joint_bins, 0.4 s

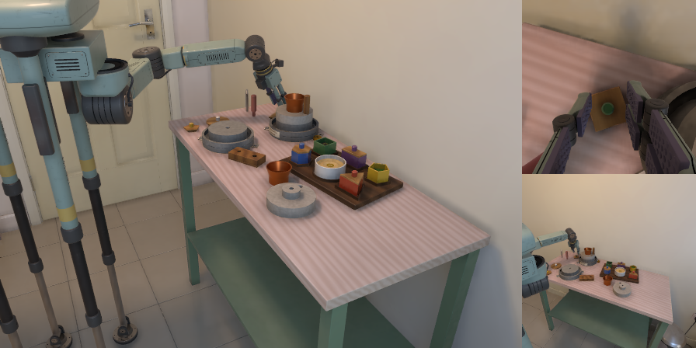R joints -82 92 84 90 108 76 -45, 762 403 70, 39 27 -88, 58 -81 1, 37. Torso joints 612. Base. Camera 475 -1202 650, 12 87 -48, 99 -14 0

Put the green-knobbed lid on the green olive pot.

127 123 135 131 136 123 125 58 128 128 128 128
